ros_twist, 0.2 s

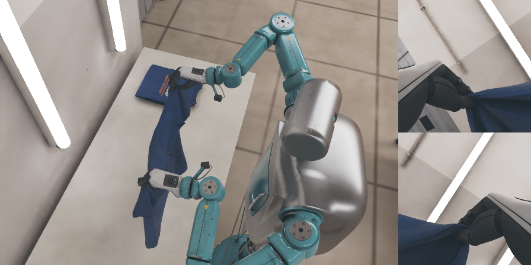R 478 -255 703, 64 13 -76, 77 -11 63, 0, tips 14 39 125, 22 49 125, 4 47 125. L 478 130 702, 64 -13 -76, -77 -11 -63, 0, tips 15 -39 125, 22 -50 126, 4 -47 124. Base. Camera 270 615 1726, 6 -56 -83, -98 -17 4

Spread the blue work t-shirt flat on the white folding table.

right_twist: {linear: {x: 0.000, y: 0.000, z: 0.000}, angular: {x: 0.00, y: 0.00, z: 0.00}}
right_gripper: {position: 0.000}
right_thumb: {thumb_x: 0.000, thumb_y: 0.000, thumb_z: 0.000}
right_index: {index_x: 0.000, index_y: 0.000, index_z: 0.000}
right_middle: {middle_x: 0.000, middle_y: 0.000, middle_z: 0.000}
left_twist: {linear: {x: 0.000, y: 0.000, z: 0.000}, angular: {x: 0.00, y: 0.00, z: 0.00}}
left_gripper: {position: 0.000}
left_thumb: {thumb_x: 0.000, thumb_y: 0.000, thumb_z: 0.000}
left_index: {index_x: 0.000, index_y: 0.000, index_z: 0.000}
left_middle: {middle_x: 0.000, middle_y: 0.000, middle_z: 0.000}
cmd_vel: {linear: {x: 0.000, y: 0.000}, angular: {z: 0.00}}
